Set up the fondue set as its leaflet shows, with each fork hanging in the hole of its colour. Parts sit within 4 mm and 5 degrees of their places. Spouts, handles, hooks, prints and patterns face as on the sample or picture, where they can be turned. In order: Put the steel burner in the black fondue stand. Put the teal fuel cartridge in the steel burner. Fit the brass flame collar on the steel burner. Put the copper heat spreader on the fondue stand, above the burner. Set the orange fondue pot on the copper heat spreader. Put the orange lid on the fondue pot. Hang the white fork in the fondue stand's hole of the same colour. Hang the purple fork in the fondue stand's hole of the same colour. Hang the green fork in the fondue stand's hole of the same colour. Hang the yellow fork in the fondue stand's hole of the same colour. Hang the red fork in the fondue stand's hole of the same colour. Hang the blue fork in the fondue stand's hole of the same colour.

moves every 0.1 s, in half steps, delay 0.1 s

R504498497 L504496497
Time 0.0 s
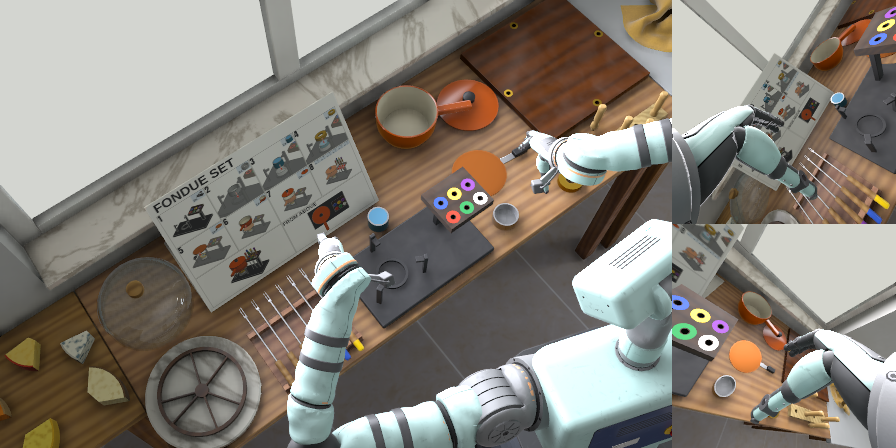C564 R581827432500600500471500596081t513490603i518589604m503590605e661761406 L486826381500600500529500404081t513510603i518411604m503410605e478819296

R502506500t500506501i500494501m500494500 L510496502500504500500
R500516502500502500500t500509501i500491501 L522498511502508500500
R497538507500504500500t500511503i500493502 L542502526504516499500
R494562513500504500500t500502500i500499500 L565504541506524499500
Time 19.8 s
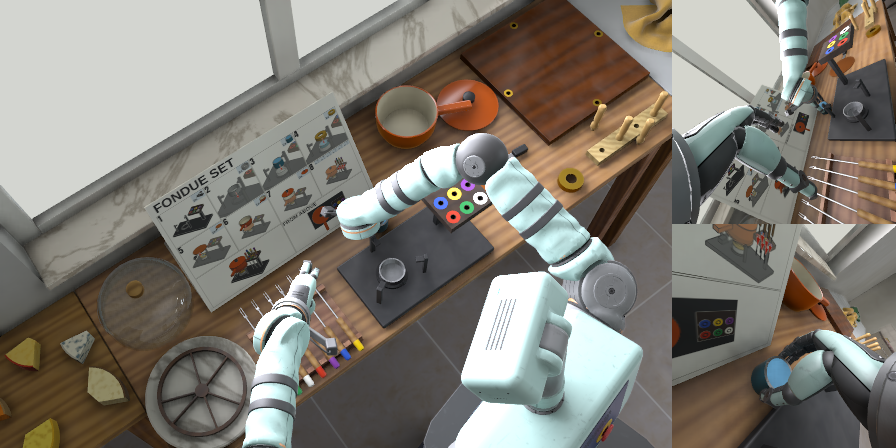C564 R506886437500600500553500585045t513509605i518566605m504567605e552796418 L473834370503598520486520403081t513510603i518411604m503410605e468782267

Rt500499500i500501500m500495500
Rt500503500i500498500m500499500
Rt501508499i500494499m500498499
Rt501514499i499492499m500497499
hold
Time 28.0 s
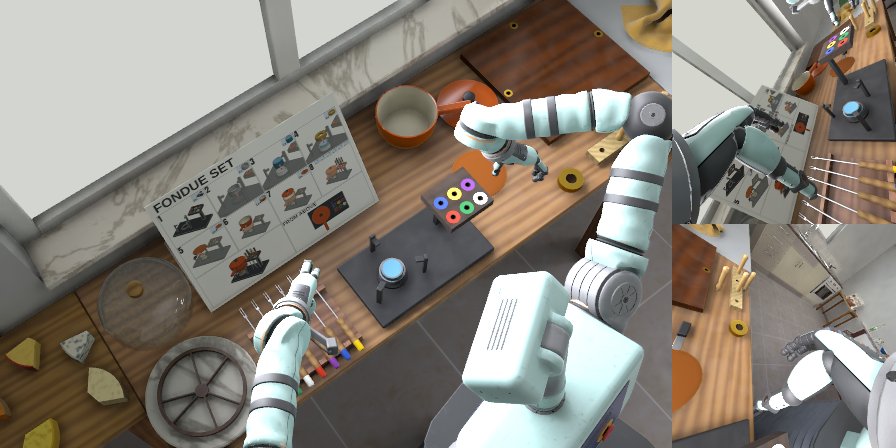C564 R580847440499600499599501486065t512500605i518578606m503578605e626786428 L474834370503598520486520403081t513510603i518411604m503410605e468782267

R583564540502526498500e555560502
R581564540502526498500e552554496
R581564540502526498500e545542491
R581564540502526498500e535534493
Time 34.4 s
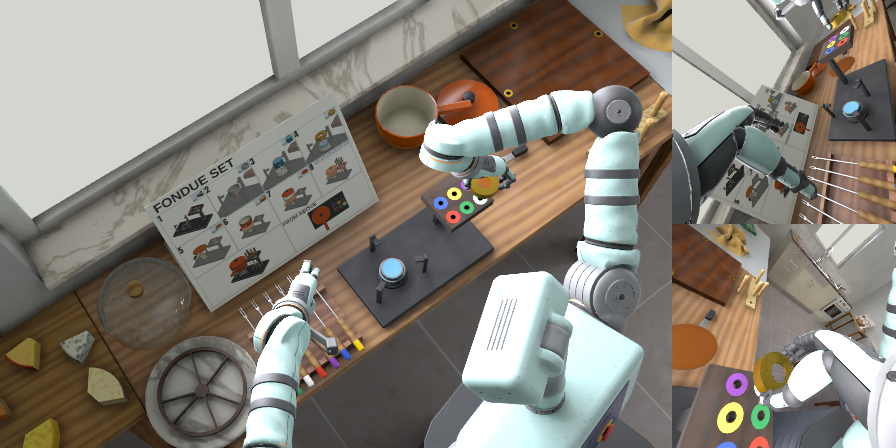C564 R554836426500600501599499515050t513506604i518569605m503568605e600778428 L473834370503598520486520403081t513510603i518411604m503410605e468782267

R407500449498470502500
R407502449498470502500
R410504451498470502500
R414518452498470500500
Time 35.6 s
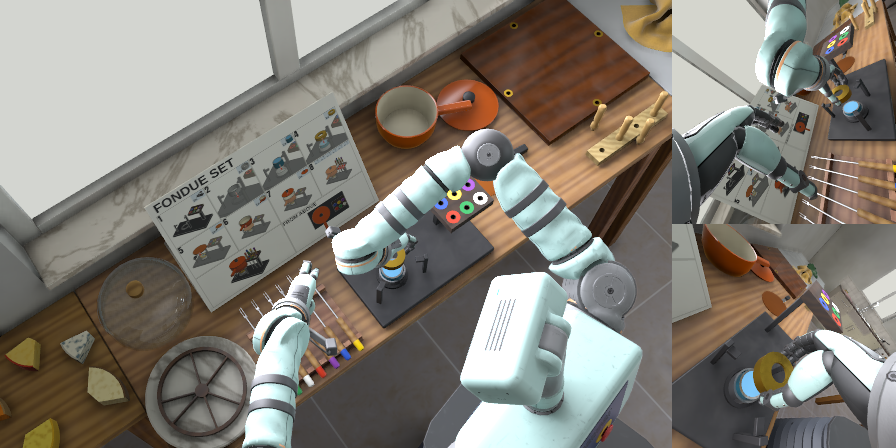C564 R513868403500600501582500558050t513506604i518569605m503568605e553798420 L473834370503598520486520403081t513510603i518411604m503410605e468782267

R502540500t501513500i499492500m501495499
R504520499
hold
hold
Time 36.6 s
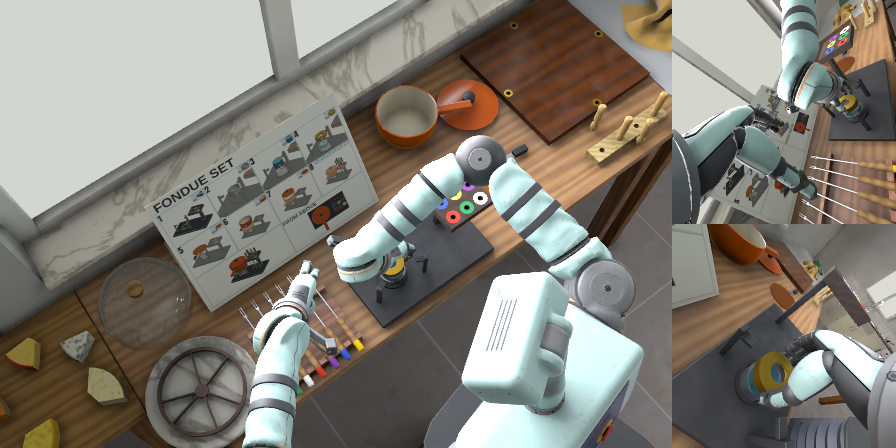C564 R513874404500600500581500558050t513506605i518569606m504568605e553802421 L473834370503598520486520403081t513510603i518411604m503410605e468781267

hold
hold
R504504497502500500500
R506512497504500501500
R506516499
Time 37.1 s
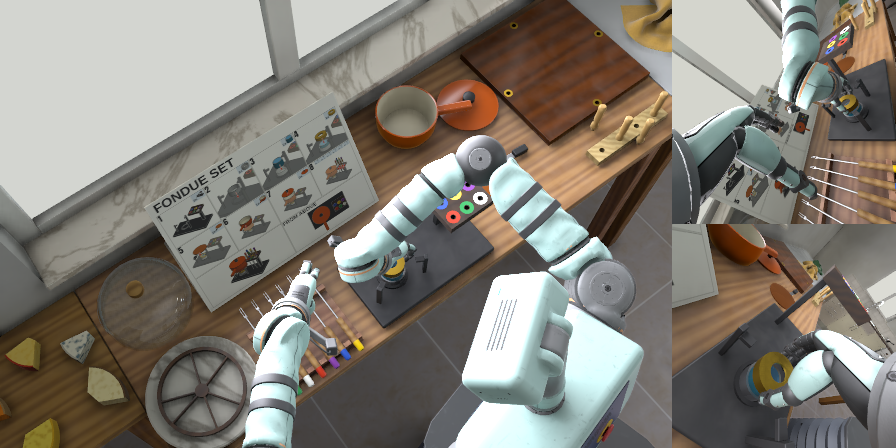C564 R513875403500600501581500558050t513506605i518569606m504568605e552803421 L473834370503598520486520403081t513510603i518411604m503410605e468781267

R504518499
R504516499
R504512499
R502506500
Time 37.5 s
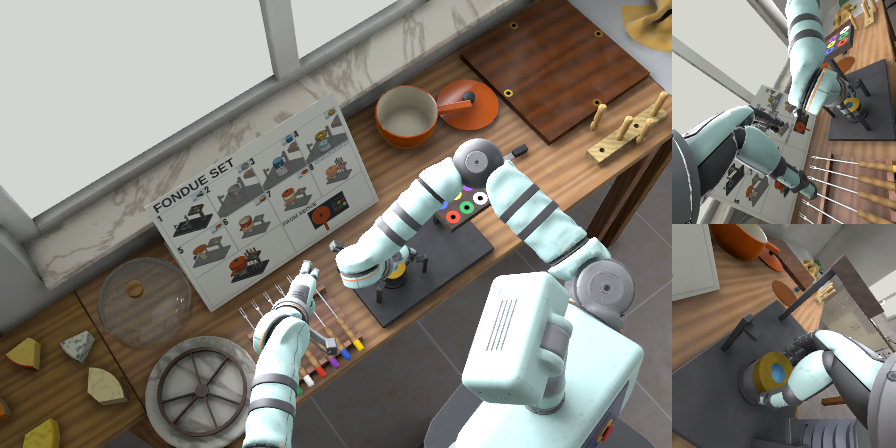C564 R514880403499600502581500558050t513506605i518569606m504568605e552806421 L473834370503598520486520403081t513510603i518411604m503410605e468781267

hold
hold
Rt501510499i499494499m500496499
R502498500t500503500i500498500m500499500
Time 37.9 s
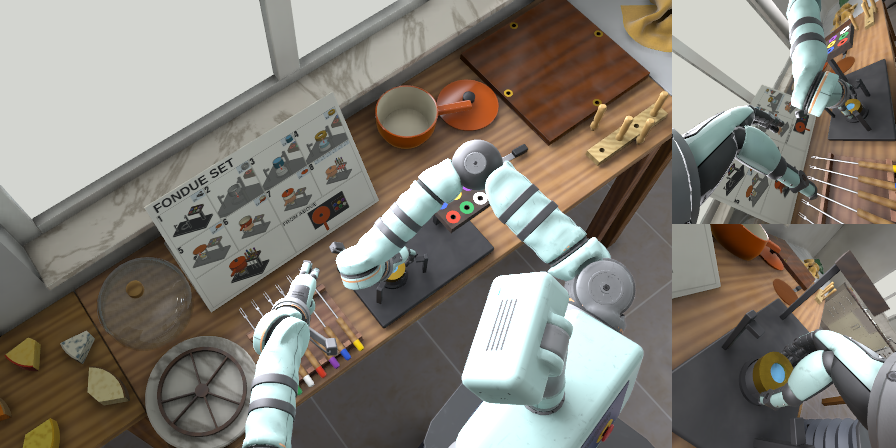C564 R514880403499600502581500558050t513506605i518569606m504568605e552806421 L473834370503598520486520403081t513510603i518411604m503410605e468781267

Rt500499500i500501500m500501500
Rt500499500i500501500m500502500
Rt500499500i500502500m500502500
Rt500498500i500503500m500503500
Rt500496500i500504500m500504500
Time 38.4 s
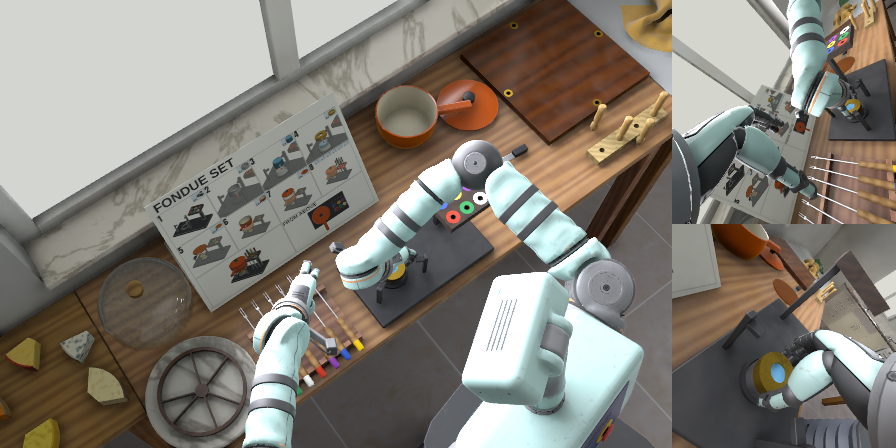C564 R513881403499600502581500558055t513503605i518572606m504570605e552806421 L473834370503598520486520403081t513510603i518411604m503410605e468781267

Rt500497500i500504500m500504500
Rt500499500i500503500m500505500
Rt500502500
Rm500502500
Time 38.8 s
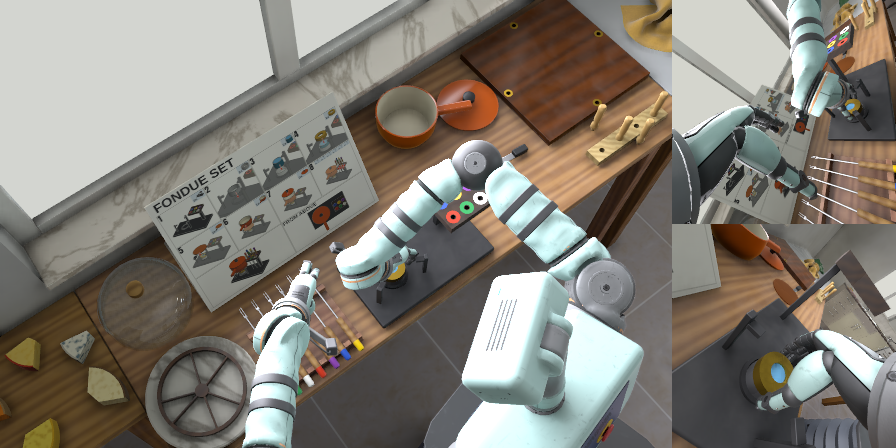C564 R514881403499600502581500558062t513501605i518576606m504576605e552806421 L473834370503598520486520403081t513510603i518411604m503410605e468781267

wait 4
R504496499
R504492499
R502480500
R502462500
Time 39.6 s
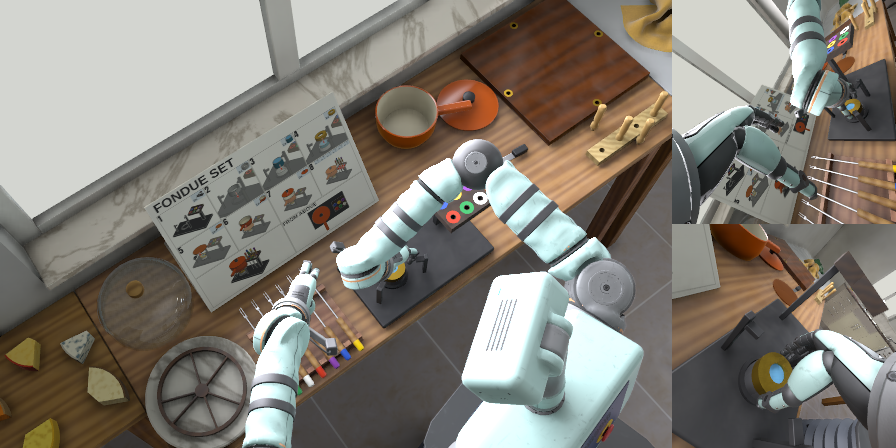C564 R514879403499600502581500558061t513502605i518576606m504576605e552805421 L473834370503598520486520403081t513510603i518411604m503410605e468781267

R502432498
R502406500
R504394499
R504392499
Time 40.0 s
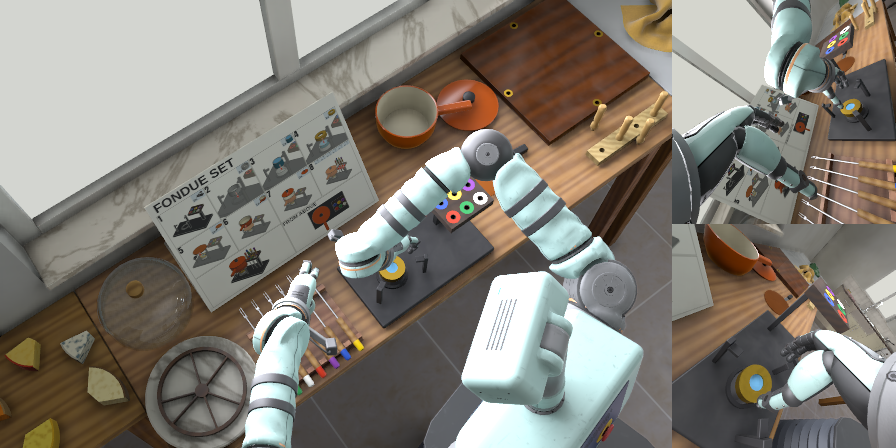C564 R514860403499600502581500558061t513502605i518576606m504576605e556791419 L473834370503598520486520403081t513510603i518411604m503410605e468781267

R502394500e519438477
R502400500e518442473
R502424500
R502450500
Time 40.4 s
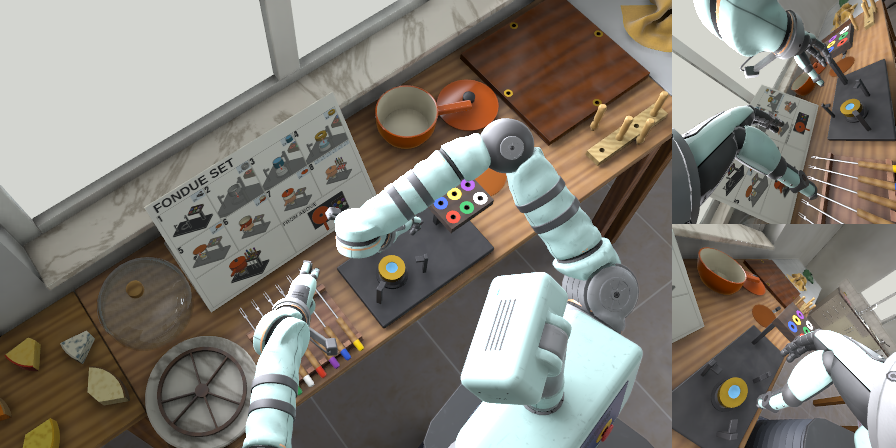C564 R514840403499600502581500558061t513502605i518576606m504576605e561778414 L473834370503598520486520403081t513510603i518411604m503410605e468782267

R502476500
R502492500
hold
hold
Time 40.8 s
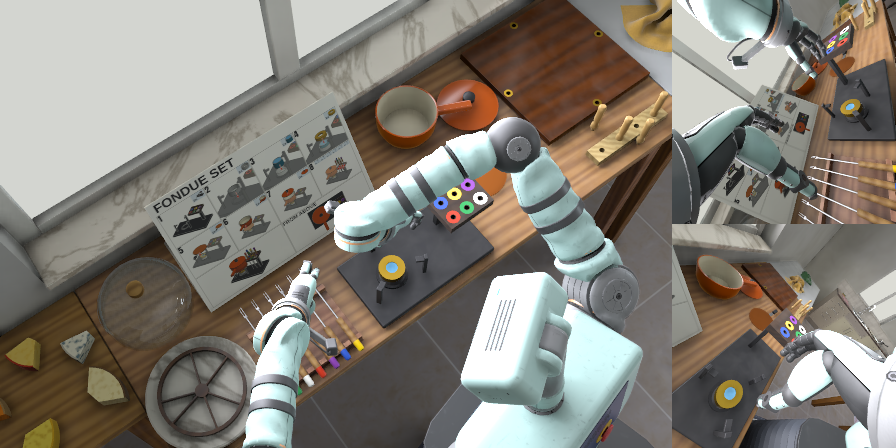C564 R514837403499600502581500558061t513502605i518576606m504576605e561776413 L473834370503598520486520403081t513510603i518411604m503410605e468782267

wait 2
Rt500499500i499502500m500495499
Rt500495500i498506500m500481492
Rt500490499i496510499m501465475
Rt500489499i496510498m501468463
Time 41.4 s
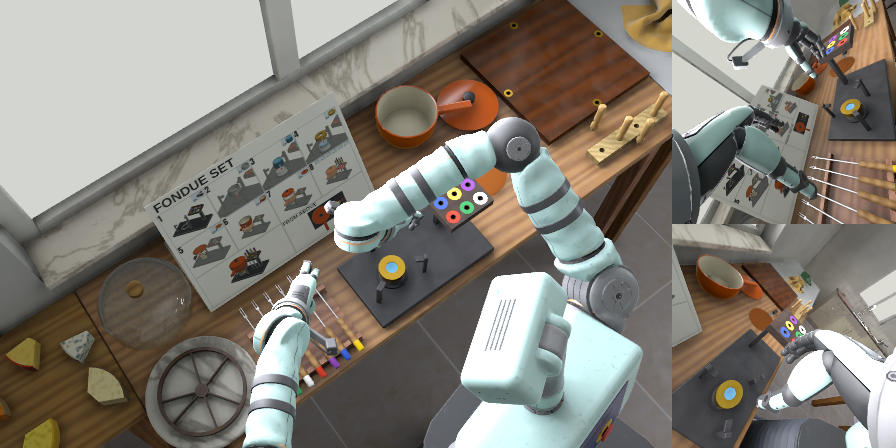C564 R514837403499600502581500558060t513499605i517581606m503563600e561776413 L473834370503598520486520403081t513510603i518411604m503410605e468782267

Rt500492499
hold
Rm500498494
Rm500500495
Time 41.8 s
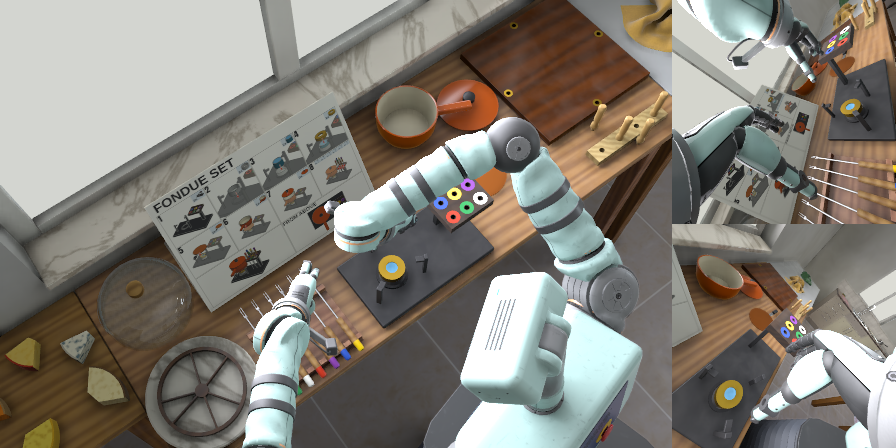C564 R514837403499600502581500558060t513490603i513588604m505537567e561776413 L473834370503598520486520403081t513510603i518411604m503410605e468782267

hold
Rt500501500i499495501
R507496503500506500500t500507501i500487501
R514496510500512500500t500512501i500483501
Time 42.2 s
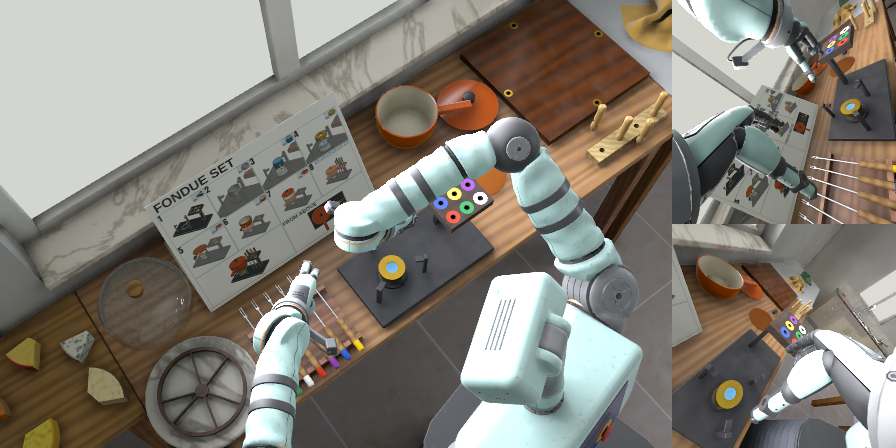C564 R514837403499600502582500558058t513491604i513586604m505537562e561776413 L473834370503598520486520403081t513510603i518411604m503410605e468782267

R521498519500522498500t500515501i500486501
R528498526500532498500t500512500i500494500
R532496527500536500500t500502500i500497500
R535496529500536500500t500505500i500492499m501500499e521502517
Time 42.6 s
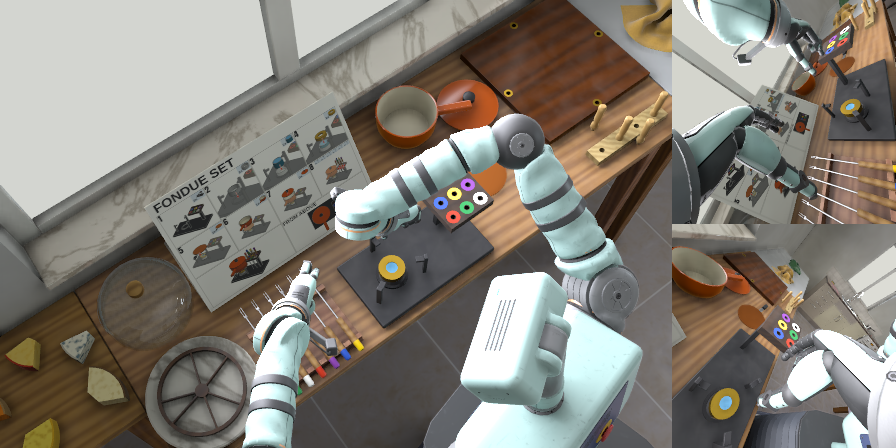C564 R518837408500600502591499541035t513506605i513570605m505537562e565777416 L473834370503598520486520403081t513510603i518411604m503410605e468782267

R533496529500536498500i500499500m501500500e520500513
R532496527500538498500t500504500i500497500e523504517
R532498527502538500500t500502500i500503501
R533498529502536500500i500502500
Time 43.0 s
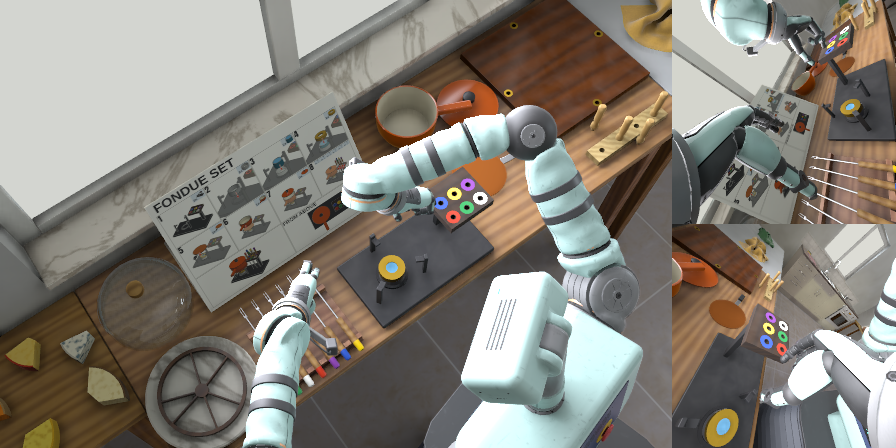C564 R525837415501600501599499513030t513509605i513566605m506537562e571777421 L473834370503598520486520403081t513510603i518411604m503410605e468782267

R533498531500536498500e524504514
R533496531500538498500e524500511
R532496527500538498500
R532498527500536498500
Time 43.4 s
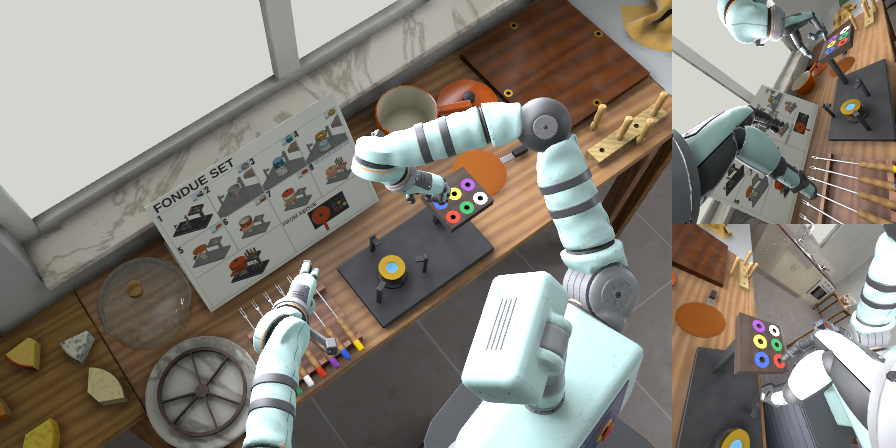C564 R532836422503600501599498484030t513510605i513568605m506537562e578778424 L473834370503598520486520403081t513510603i518411604m503410605e468782267

R533498529500536500500
R532496527500536500500
R532498527500536498500
R533498529500536498500
